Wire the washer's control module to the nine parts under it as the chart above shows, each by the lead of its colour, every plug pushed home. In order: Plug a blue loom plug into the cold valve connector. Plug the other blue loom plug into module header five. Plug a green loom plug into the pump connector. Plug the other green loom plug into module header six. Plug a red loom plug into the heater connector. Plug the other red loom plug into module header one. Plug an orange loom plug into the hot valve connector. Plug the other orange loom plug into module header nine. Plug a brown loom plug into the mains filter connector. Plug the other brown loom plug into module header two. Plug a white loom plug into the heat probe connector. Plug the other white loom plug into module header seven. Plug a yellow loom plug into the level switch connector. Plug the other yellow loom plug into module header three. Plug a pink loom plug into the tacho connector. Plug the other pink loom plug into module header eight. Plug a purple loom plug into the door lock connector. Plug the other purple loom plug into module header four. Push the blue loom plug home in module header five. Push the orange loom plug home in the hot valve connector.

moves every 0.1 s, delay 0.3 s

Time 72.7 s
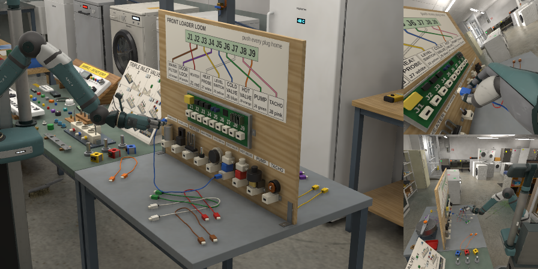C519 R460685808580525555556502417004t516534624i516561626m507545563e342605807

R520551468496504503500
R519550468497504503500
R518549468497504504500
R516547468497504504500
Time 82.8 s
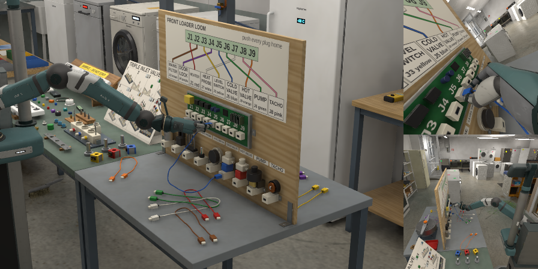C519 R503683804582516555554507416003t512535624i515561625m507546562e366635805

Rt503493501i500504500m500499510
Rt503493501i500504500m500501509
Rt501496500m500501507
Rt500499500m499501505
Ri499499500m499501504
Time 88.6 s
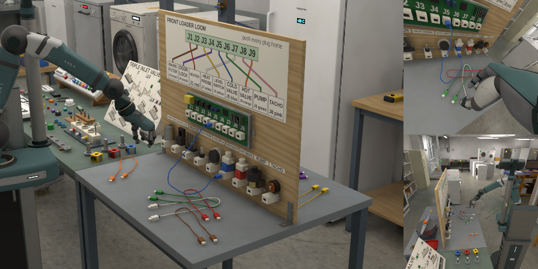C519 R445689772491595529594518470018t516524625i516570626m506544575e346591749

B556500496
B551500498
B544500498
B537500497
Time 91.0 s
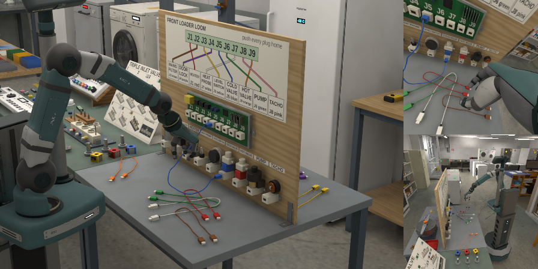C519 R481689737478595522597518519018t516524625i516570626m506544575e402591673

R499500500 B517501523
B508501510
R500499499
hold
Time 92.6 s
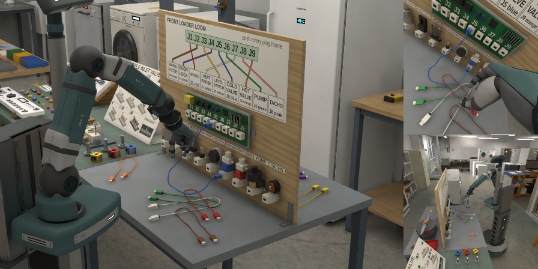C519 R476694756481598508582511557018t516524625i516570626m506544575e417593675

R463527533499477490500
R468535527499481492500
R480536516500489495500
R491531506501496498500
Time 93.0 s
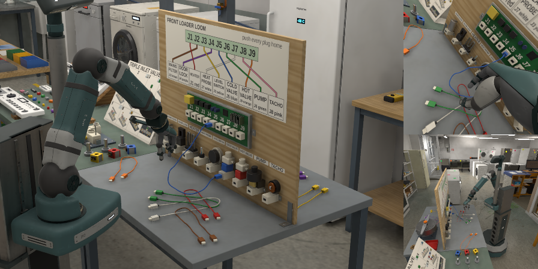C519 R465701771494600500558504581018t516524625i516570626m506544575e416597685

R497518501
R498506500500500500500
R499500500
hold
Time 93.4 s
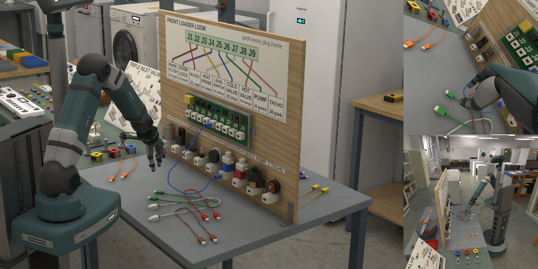C519 R455716780504600499538500592018t516524625i516570626m506544575e418603695

hold
hold
R501511504
R503524508
R505534511
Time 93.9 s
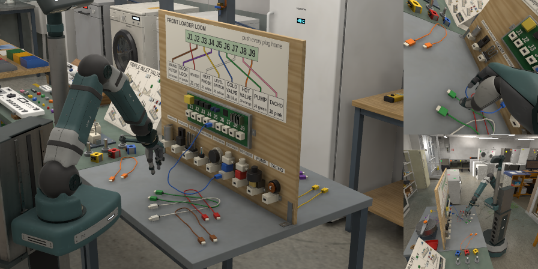C519 R454718780504600499538500593018t516524625i516570626m506544575e418604696

R505537511
R504537508
R503534505
R501525502
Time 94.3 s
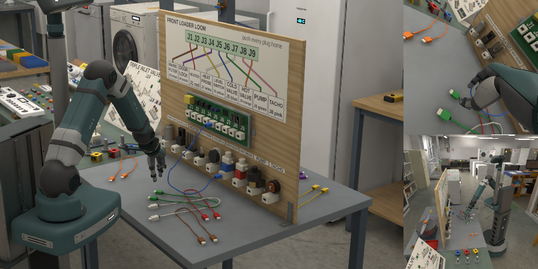C519 R456729784504600498538500593018t516524625i516570626m506544575e421609702

R500515500
R500507499
hold
hold
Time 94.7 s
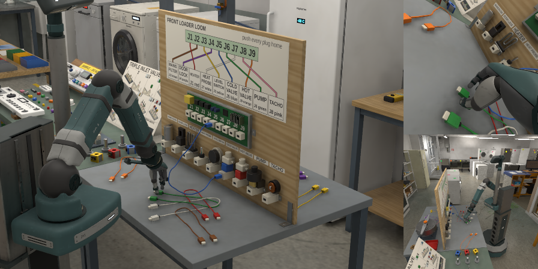C519 R457742786504600498538500593018t516524625i516570626m506544575e424619710

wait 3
Rt500506500i500495500
hold
Ri500495500
Rt500505500i500494500
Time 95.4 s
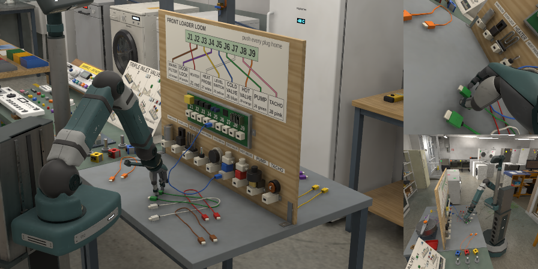C519 R457743786504600499538500593018t516524625i516570626m506544575e425620711

Rt500504500i500494500
Rt499504500i500494500
Rt499501499i500498499
Rt500506498i501493498m500500499
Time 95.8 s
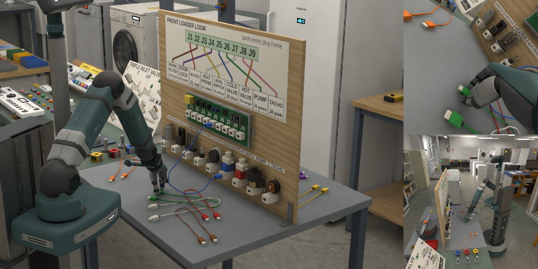C519 R457743786504600499538500593009t516530625i516564626m506543575e425620711

Rt501511497i502489497m500500497
Rt501513497i502487497
Ri502488496m500500497
Rm500500497
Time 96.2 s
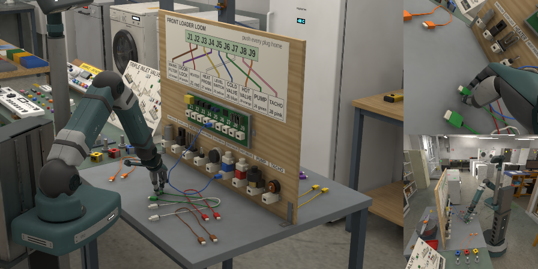C519 R457743786504600499538500593006t515531624i516561626m506543574e425620711

Rm500500497
Rm500500497
hold
R500496499t501517494i502484494m500500497
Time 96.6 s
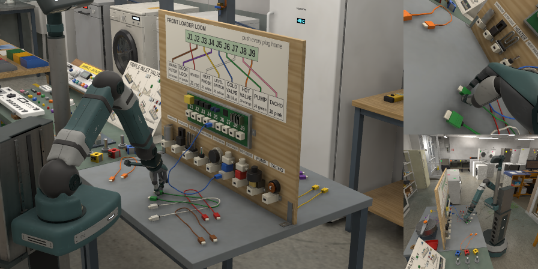C519 R457743786504600499538500593005t515532625i516560626m506544571e425620711

R500490497t502520493i503481493m500500497
R501480493500501500500m500500497
R504469488501504501500m500500497
R510464484503508503500
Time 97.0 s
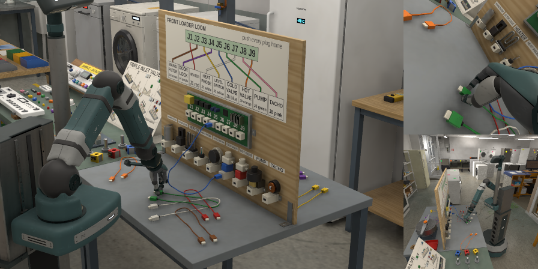C519 R457742786504600499538500593005t515532625i516560626m506544568e425619710

R517462483506513504500
R524465482508518506500m500501499
R528467481510521508500
R531469481511522508500
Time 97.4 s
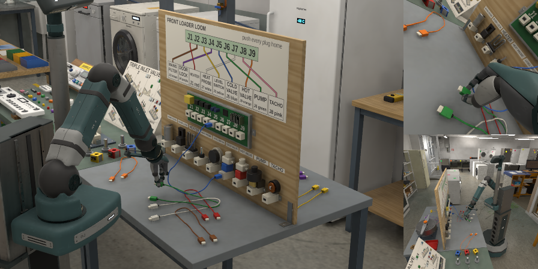C519 R459731781502600501544498590004t515533624i517560626m506544564e423611703

R532470481511522508500
R534472482512521507500
R536474484512521507500
R538476487512521507500
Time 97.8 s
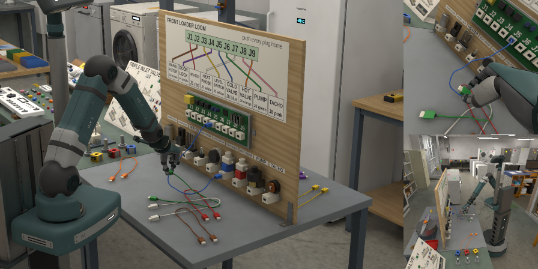C519 R470716774494598516569492572004t515533624i517560626m506545563e423603691

R541479490513520507500
R543481492513519506500
R543484493513518506500t505519494
R542484492513518506500
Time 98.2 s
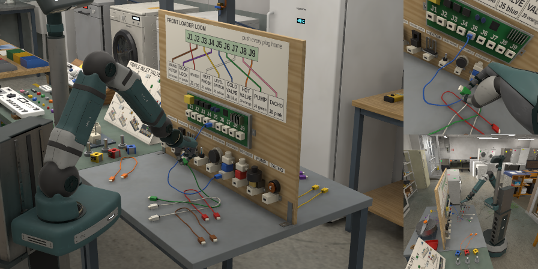C519 R482705768492594534587490549004t514533624i517560626m506545563e424599684

R542483489513517506500
R539479488512516505500
R535473488512514504500
R529467488511512503500
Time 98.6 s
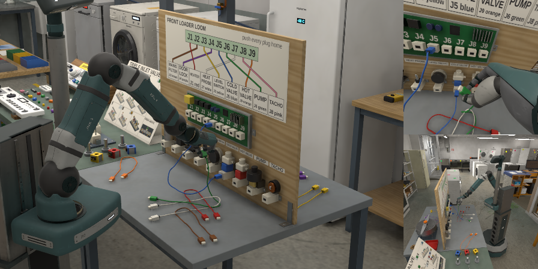C519 R502696766496583556598493517004t515533624i517560626m506545563e428600681

R523463488509510503500
R518460489508508503500
R514458490507507502500
R512457491506506502500
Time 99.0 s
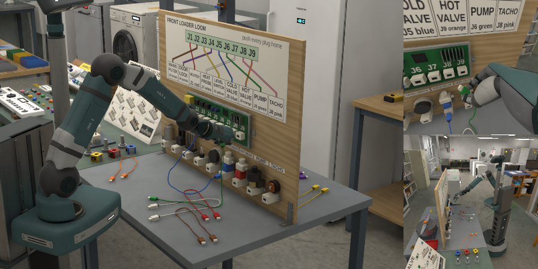C519 R516686762504573569600498496004t516533624i517560626m506545563e430599678

R512457490506506502500
R511458490506506501500
R510457490505505501500
R509456489504505501500
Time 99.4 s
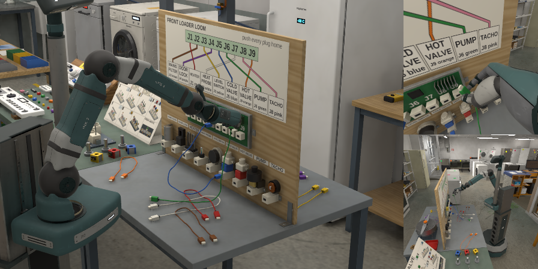C519 R524666758511564576598504483004t516533624i517560626m506545563e426595672

R507457488503504501500
R505457487502504501500
R504457487501503500500
R504456486501503500500
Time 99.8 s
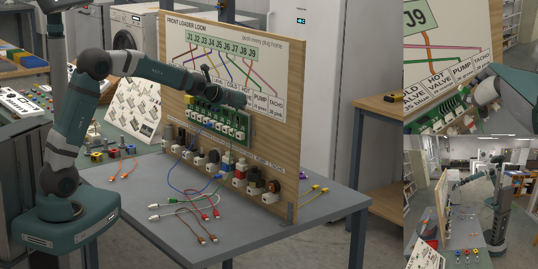C519 R529647753516558580597507476004t516533624i517560626m506545563e422593668

R503456485500503500500
R503456485500502500500
R503456486500502500500
R503456486500502500500
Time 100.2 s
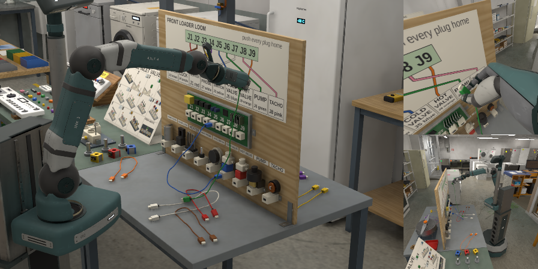C519 R531628748519556581595509471004t516533624i517560626m506545563e418591664

R503457485500502500500
R502460486500502500500
R502465488500502500500
R502475492
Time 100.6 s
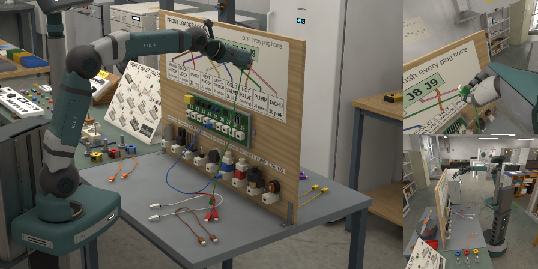C519 R532611742522556580594509468004t516533624i517560626m506545563e417590662

R501489497
hold
R500500500
hold
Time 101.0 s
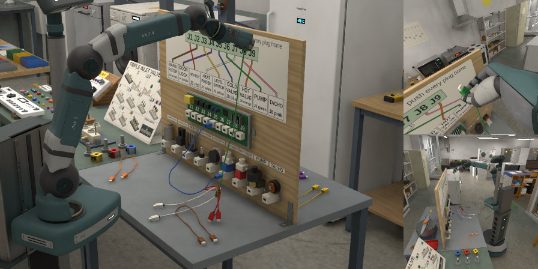C519 R533594736524556579593509465004t516533624i517560626m506545563e418590662

hold
hold
hold
hold
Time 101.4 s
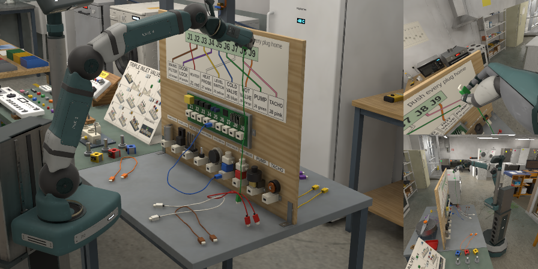C519 R533594736524556579593509465004t516533624i517560626m506545563e418590662

hold
hold
hold
hold
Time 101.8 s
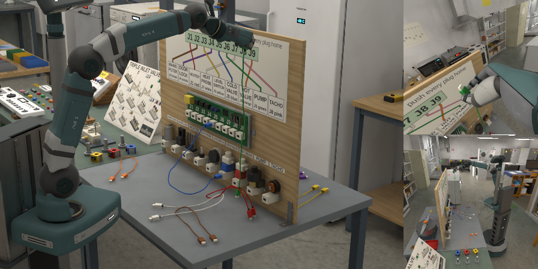C519 R533594736524556579593509465004t516533624i517560626m506545563e418590662

hold
hold
hold
hold
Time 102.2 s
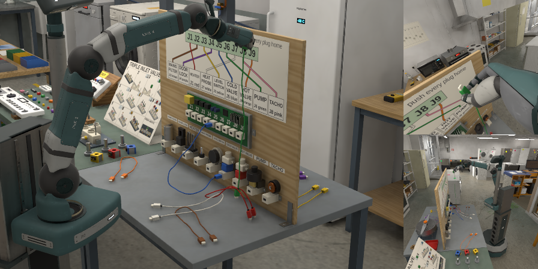C519 R533594736524556579593509465004t516533624i517560626m506545563e418590662

hold
hold
hold
hold
